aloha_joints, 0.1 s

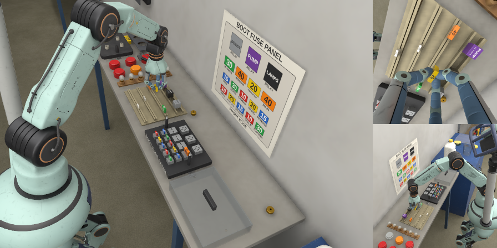R joints -33 33 86 -5 54 37, 463 307 969, 1 1 -100, 100 -1 1, 3, tips 0 -13 146, 4 6 144, -6 6 143. Torso joints 278. Base. Camera 61 -675 1753, 37 63 -69, 89 -44 7
[-0.578, 0.576, 1.494, -0.092, 0.946, 0.642, 0.02, 0.000, -0.013, 0.146, 0.004, 0.006, 0.144, -0.006, 0.006, 0.143, 0.278, 0.000, 0.000, 0.000]

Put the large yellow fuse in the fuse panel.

[-0.512, 0.481, 1.588, -0.082, 0.945, 0.571, 0.19, 0.000, 0.015, 0.127, -0.022, -0.013, 0.118, 0.019, -0.012, 0.119, 0.278, 0.000, 0.000, 0.000]
